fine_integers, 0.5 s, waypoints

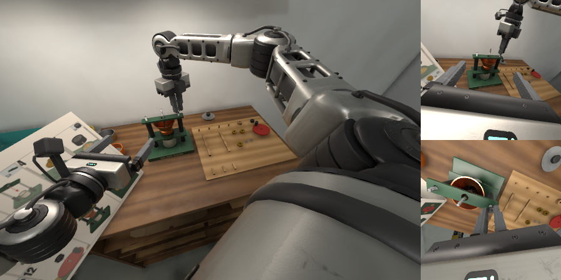R 538 -306 200, 0 0 -100, 10 -100 0, 14. L 431 -88 241, 63 -76 -17, -77 -64 0, 106. Base. Head -44 44. Camera 99 -57 500, 52 -50 -69, -70 -72 0
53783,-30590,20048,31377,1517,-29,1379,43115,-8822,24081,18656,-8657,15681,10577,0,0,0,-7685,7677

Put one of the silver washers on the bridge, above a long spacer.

53762,-30581,19377,31375,1527,-33,0,43095,-8833,24089,18652,-8657,15684,10577,-1,0,-2,-7677,7673
